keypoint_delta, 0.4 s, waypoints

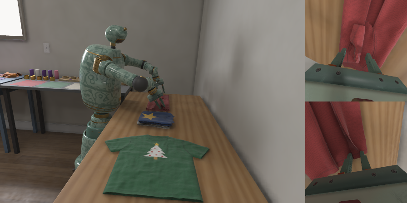R 92 468 1372, 55 84 -3, 83 -55 -6, 24. L 91 449 1690, 34 94 -3, -94 34 6, 60. Base. Camera 501, 1 30 95, 100 -5 0

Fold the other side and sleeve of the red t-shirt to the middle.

R502492499464512503471524502 L541491496413491504448536502 B500500500
